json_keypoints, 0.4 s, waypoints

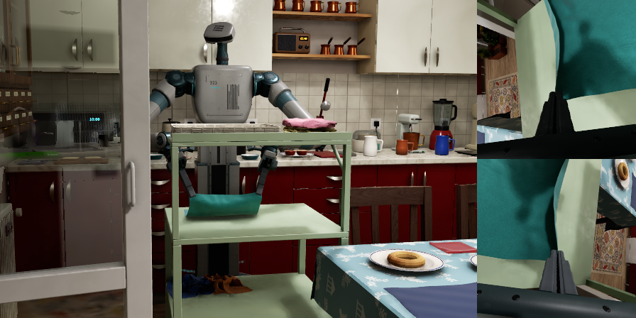R 703 -232 907, 50 34 -80, 85 1 53, 2. L 702 40 907, 49 -34 -80, -85 0 -53, 2. Base. Camera 2793 -467 1301, -97 20 -12, 20 98 1
{"right": {"points": [643.4, -272.9, 1002.9, 693.9, -231.9, 901.5, 712.4, -231.7, 913.1]}, "left": {"points": [643.1, 81.5, 1002.8, 693.2, 40.3, 901.3, 711.7, 40.3, 912.7]}, "base": [0.0, 0.0, 0.000]}

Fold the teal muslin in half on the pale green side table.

{"right": {"points": [593.7, -272.3, 995.0, 651.7, -230.7, 898.0, 667.9, -230.7, 909.7]}, "left": {"points": [592.0, 78.9, 994.4, 650.4, 38.4, 897.1, 666.6, 38.6, 908.9]}, "base": [0.0, 0.1, 0.000]}
